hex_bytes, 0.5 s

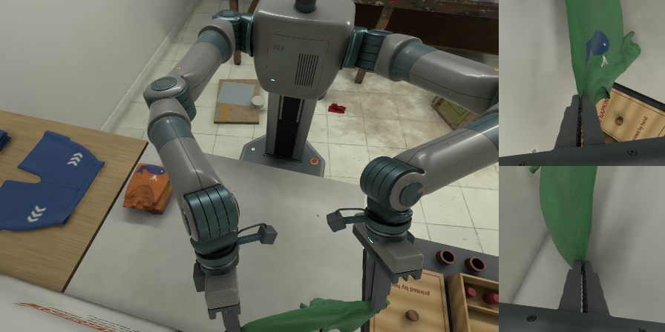R -42 576 -5, 9 82 -57, 13 -58 -81, 4. L 236 576 43, 9 82 -57, -13 58 81, 4. Base. Camera 875, -2 85 52, 100 2 0

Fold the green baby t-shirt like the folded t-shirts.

8007DC7F8800800800F5C80581E7FE800800800F58800800800
